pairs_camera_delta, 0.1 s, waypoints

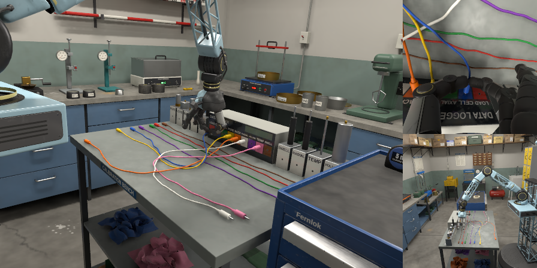R 30 -7 1207, -3 89 45, -71 -34 61, 0, tips 0 -15 159, 30 104 171, 0 7 160, -30 104 171. Base. Camera 1242, 6 -95 -29

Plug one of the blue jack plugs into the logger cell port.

position x=+4 y=-1 z=+3 rotation rx=+0.1 ry=-0.2 rz=+0.0 grip=+1 thumb thumb_x=+0 thumb_y=+6 thumb_z=-4 index index_x=+0 index_y=-6 index_z=+3 middle middle_x=+0 middle_y=-8 middle_z=-4 ring ring_x=+0 ring_y=-6 ring_z=+3 | base forward=+0 left=+0 turn_left=+0.0
